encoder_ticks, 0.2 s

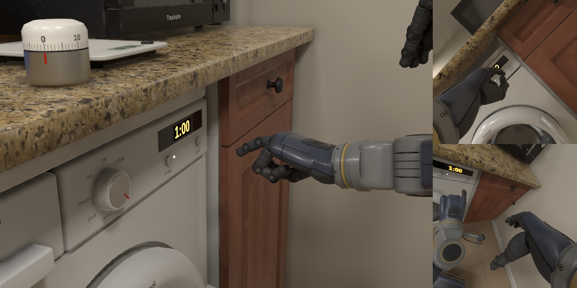R joints -32 25 -15 105 -21 -102 38, 426 33 909, 0 0 -100, 100 0 0, 96, tips 15 -12 123, 21 106 124, 4 106 125, -13 107 122, -28 104 102. L joints 8 4 -29 66 -90 -52 99, 542 232 724, 51 43 -74, -69 -31 -66, 0, tips 32 -78 95, 29 -111 121, 5 -40 64, -10 -37 59, -22 -38 54. Torso joints 574. Camera -57 547 1003, 88 -36 -30, -38 -93 -1
1682,2329,1875,3244,1814,889,2484,96,15,-12,123,21,106,124,4,106,125,-13,107,122,-28,104,102,2137,2090,1719,2800,1027,1456,3179,0,32,-78,95,29,-111,121,5,-40,64,-10,-37,59,-22,-38,54,574

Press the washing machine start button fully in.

1682,2330,1875,3242,1815,890,2484,96,15,-12,123,21,106,124,4,106,125,-13,107,122,-28,104,102,2146,2007,1728,2865,980,1457,3187,0,32,-78,95,29,-111,121,5,-40,64,-10,-38,59,-21,-37,55,574
